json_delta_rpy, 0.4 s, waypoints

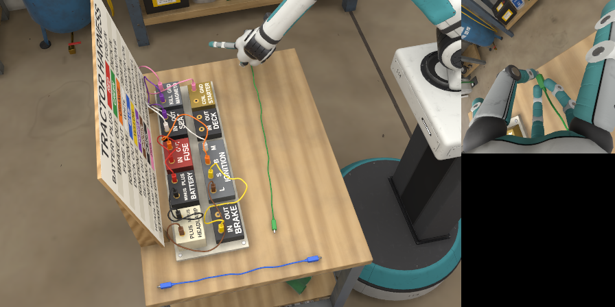R 526 -341 76, 0 -68 -74, 0 74 -68, 21, tips 0 -18 147, 113 -37 129, 12 14 147, -12 14 147, -113 -36 129. Base. Camera 731 747 1171, -6 -55 -84, -98 18 -5

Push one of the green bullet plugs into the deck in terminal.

{"arm": {"position": {"x": 33.0, "y": 43.9, "z": 29.4}, "rotation": {"roll": 11.8, "pitch": -0.1, "yaw": -10.8}, "grip": 0.04, "thumb": {"thumb_x": 0.0, "thumb_y": 0.3, "thumb_z": 0.4}, "index": {"index_x": 0.0, "index_y": 0.4, "index_z": -0.4}, "middle": {"middle_x": -8.7, "middle_y": -1.1, "middle_z": -3.2}, "ring": {"ring_x": 8.0, "ring_y": -1.8, "ring_z": -2.9}, "little": {"little_x": -0.2, "little_y": 0.2, "little_z": -0.2}}}
